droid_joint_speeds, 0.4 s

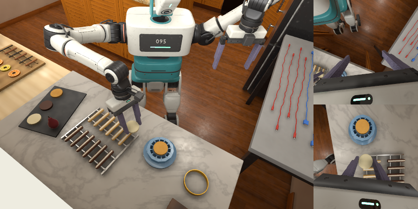R joints 116 36 -107 94 -72 75 15, 519 -132 966, 17 15 -97, 65 -76 0, 55. L joints -10 133 42 104 -41 100 -141, 338 283 1137, 0 0 -100, 0 100 0, 128. Torso joints 288. Base. Camera 936 -85 1618, -63 7 -77, 5 100 5

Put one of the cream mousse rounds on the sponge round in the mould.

[-0.21, -0.90, 0.07, -1.08, 0.03, 0.04, 0.12, 0.57, 0.00, 0.00, 0.00, 0.00, 0.00, 0.00, 0.00, 0.00, -0.001, 0.000, 0.000, 0.000]
